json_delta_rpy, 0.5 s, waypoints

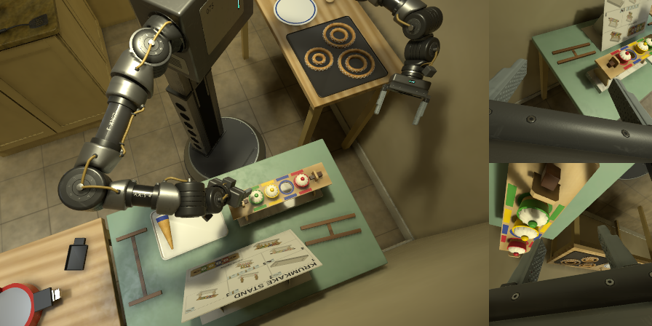R 395 -374 212, 9 57 -82, -99 -5 -14, 70. L 730 57 326, 16 -85 -50, -98 -19 0, 110. Base. Camera 587 -596 1149, -22 30 -93, 86 52 -3

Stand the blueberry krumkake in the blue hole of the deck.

{"right": {"position": {"x": -140.6, "y": -111.5, "z": -43.8}, "rotation": {"roll": -28.8, "pitch": -6.0, "yaw": 19.8}}, "left": {"position": {"x": 0.0, "y": 0.1, "z": -0.1}}}
